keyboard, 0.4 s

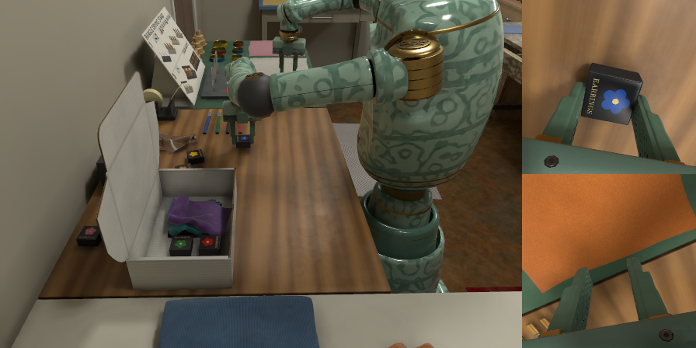R 97 535 1429, 0 100 1, 98 0 -22, 35. L -57 614 1073, 0 100 -1, 100 0 6, 44. Base. Camera 648, 0 57 82, 100 0 0

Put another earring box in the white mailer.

L> a1 r72 s12 x2
